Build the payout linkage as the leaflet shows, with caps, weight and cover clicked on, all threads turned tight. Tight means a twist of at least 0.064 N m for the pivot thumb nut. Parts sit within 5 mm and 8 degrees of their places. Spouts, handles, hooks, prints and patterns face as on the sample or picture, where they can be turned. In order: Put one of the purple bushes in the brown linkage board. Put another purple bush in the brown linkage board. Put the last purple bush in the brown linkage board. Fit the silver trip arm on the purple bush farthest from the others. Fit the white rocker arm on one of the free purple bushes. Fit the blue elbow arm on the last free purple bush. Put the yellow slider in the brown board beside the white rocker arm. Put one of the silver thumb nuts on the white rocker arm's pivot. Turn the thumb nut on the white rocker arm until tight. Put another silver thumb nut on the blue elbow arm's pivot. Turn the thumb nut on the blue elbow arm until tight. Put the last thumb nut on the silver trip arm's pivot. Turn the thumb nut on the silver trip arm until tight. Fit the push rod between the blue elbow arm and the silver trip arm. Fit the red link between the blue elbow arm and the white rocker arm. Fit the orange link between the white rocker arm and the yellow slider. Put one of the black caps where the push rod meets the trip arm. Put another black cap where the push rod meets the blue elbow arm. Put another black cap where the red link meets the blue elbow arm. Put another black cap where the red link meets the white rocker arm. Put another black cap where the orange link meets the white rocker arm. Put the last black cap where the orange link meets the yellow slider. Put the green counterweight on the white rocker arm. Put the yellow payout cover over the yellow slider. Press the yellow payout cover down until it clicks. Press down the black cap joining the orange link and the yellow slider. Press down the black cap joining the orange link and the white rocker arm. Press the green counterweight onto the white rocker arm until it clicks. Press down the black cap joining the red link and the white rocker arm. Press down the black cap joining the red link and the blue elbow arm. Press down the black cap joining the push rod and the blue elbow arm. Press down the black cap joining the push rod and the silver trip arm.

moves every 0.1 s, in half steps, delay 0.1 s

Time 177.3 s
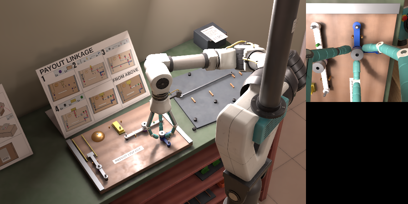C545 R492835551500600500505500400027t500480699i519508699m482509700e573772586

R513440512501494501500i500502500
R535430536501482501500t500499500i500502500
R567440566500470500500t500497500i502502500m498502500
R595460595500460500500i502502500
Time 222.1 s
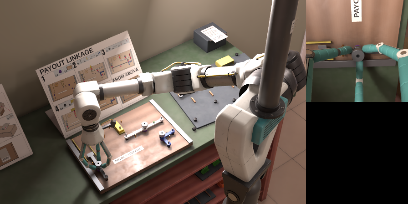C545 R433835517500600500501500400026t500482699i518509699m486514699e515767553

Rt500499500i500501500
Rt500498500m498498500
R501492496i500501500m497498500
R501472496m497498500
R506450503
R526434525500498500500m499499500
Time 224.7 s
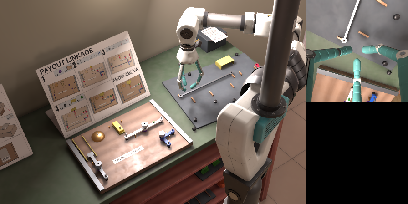C545 R522824608499600500541500409021t500483699i515509699m486509700e608748595

R606524606501486499500
R589538587501488499500
R568550565501488499500
R542552540501490501500
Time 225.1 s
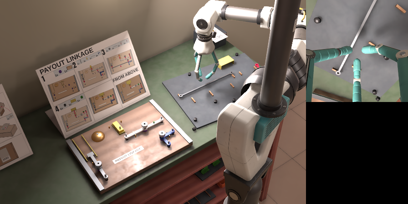C545 R539828626500600499547500412021t500483699i515509699m486509700e620743592

R522546521501492501500
R507528507
R503512500
hold
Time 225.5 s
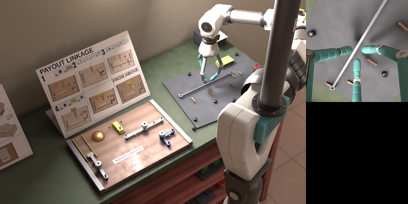C545 R543835630499600500551500414021t500483699i515509699m486509700e622744591

R500498497501500499500
hold
hold
hold
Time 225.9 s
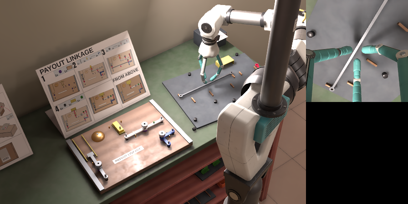C545 R543836630500600500551500414021t500483699i515509699m486509700e622744591

hold
hold
R500496494
hold
hold
R500496497
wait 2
R498498496
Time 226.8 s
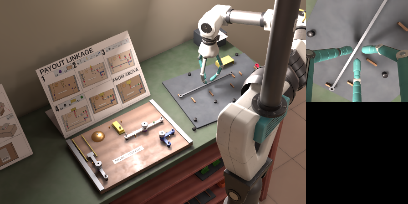C545 R543836630500600500551500414021t500483699i515509699m486509700e622744591

R498508496
R498520496500498500500
R500530497
R500532497
R500526497
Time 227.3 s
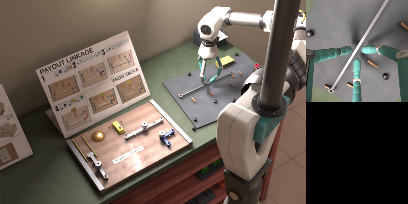C545 R543838630500600500552500415021t500483699i515509699m486509700e621745591

R500518497
hold
hold
hold
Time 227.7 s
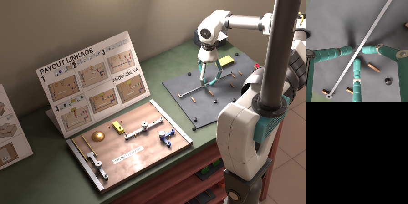C545 R543843630500600500552500415021t500483699i515509699m486509700e620747591

R500498497t500502500i498499500m502498500
Rt500504500i496498500m504497500
Rt500504500i496498500m505497500
Rt500504500i496498500m505497500
Rt500504500i496497500m505497500
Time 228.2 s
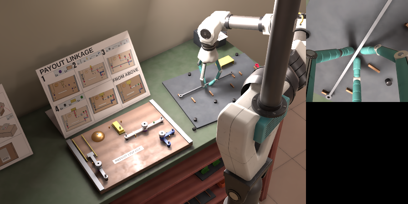C545 R543843630500600500552500415014t500487699i512507699m489506700e620747591

Rt500504500i496497500m505497500
Rt500499500i496497500m500500499
Ri496497500m499500499
Ri495497500
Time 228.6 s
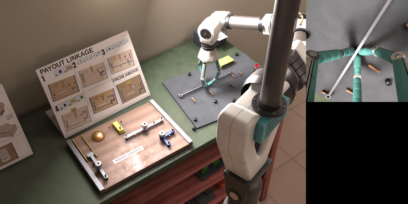C545 R543843630500600500552500415007t500488700i508505700m493505700e620747591

Rt500502499i498499499m501499499
Rt500506498i496497497m506496498
hold
Rm504497499
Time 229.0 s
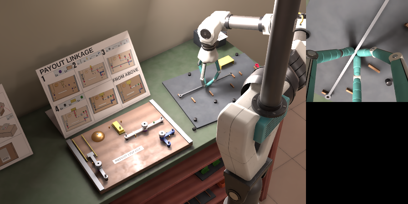C545 R543843630500600500552500415004t500488699i504504699m493504699e620747591

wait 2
R501490496
R501482496
R501464496
R498448496
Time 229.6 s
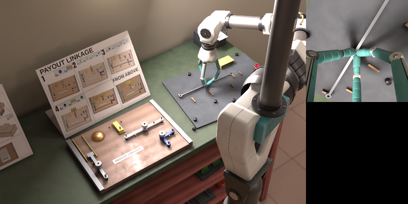C545 R543842630500600500552500415001t500491698i505502698m494502699e620746591

R495422490500492500500t500501500
R488406481500482500500t500499501i500501501m501501501
R487424479500480500500t500502501i498499501m503499501
R491456483i497499501
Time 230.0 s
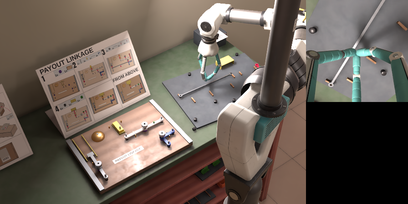C545 R542831629500600500555500416001t500491699i505502699m494503699e622743592

Rt500504501
Rt500505500
Rt500501499
R506500503500502500500t500498499i498499499m502499499
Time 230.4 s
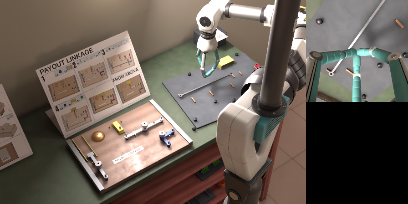C545 R541826627500600500560500420000t500494700i505503701m495503701e622741592

R512506511500506500500t500494500i504502499m496502499
R515522517500510500500t500491500i509505499m492505499
R510538512500512500500t500492500i509506499m491505499
R506546505500512500500
